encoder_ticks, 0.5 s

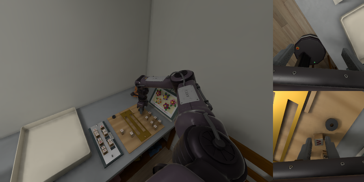R joints 95 66 -123 65 -65 13 -107, 474 -547 47, 0 0 -100, 32 -95 0, 30. L joints 153 42 -147 113 -67 36 -172, 444 266 292, 0 0 -100, 67 -75 0, 110. Torso joints 740. Base. Camera 114 -68 669, 54 -61 -58, -75 -66 0
3132,2794,651,2792,1309,2200,835,30,3790,2523,379,3339,1283,2459,92,110,740,0,0,2048

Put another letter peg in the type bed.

3101,2790,669,2782,1322,2196,834,30,3791,2523,379,3339,1283,2460,91,110,740,0,0,2048
